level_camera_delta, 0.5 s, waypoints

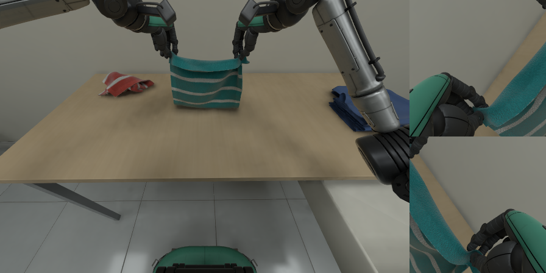R 113 155 472, -1 94 34, -42 -32 85, 0, tips 14 45 122, 24 57 126, 3 61 127, -13 50 122, -27 52 109. L -112 156 476, 0 94 35, -37 32 -87, 0, tips 16 -52 119, 26 -61 127, 4 -47 122, -12 -48 122, -28 -50 109. Base. Head 0 35. Camera 1197, 0 75 66, 100 0 0

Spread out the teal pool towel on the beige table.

R500501506500500500500t505528485i496481492m502486493r500500500l500500500 L500500506t504480488i494526489m500502499r500500500l500500500 B494500500
